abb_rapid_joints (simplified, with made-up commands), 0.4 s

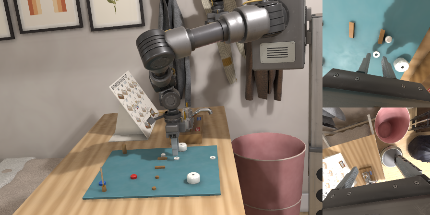R joints 151 57 -131 128 -82 31 -132, 380 -399 410, -1 0 -100, -97 -24 1, 110. L joints 84 39 -123 111 -57 -17 -7, 418 285 44, 0 0 -100, 24 -97 0, 32. Torso joints 924. Base. Camera -57 1492 575, 38 -89 -26, -92 -37 -10
T_ROB_R: MoveAbsJ [150.6,56.6,-131.4,128.1,-81.9,31.2,-131.6], v10, fine, tool0;
T_ROB_R: g_MoveTo 110.0;
T_ROB_L: MoveAbsJ [83.7,38.7,-123.0,111.4,-56.6,-17.4,-7.4], v10, fine, tool0;
T_ROB_L: g_MoveTo 32.1;
Set_torso [923.5];
Set_base [0.0,0.0,0.0];

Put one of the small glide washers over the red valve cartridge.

T_ROB_R: MoveAbsJ [150.6,56.5,-131.4,128.0,-81.9,31.2,-131.6], v10, fine, tool0;
T_ROB_L: MoveAbsJ [82.1,38.2,-123.1,109.6,-55.4,-18.0,-8.7], v30, fine, tool0;
Set_base [0.2,0.0,0.0];
